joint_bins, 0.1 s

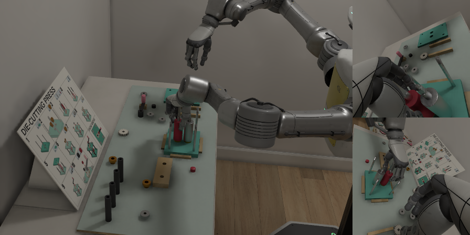R joints 93 81 -73 121 102 -54 13, 595 -206 233, 1 0 -100, 64 77 0, 29, tips 15 28 135, 25 73 136, 7 74 135, -11 44 71. L joints 92 53 -89 112 79 -37 26, 643 16 101, 3 -5 -100, -50 86 -5, 36, tips 14 -25 134, 26 -77 135, 7 -76 135, -11 -44 70. Torso joints 588. Base. Camera 561 1412 958, 6 -86 -51, -99 -10 5

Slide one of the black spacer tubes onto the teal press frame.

128 128 128 128 128 128 128 72 128 128 128 128 128 128 128 128 128 128 128 128 130 129 130 128 132 126 126 86 128 128 128 128 128 128 128 128 128 128 128 128 128 128 128 128
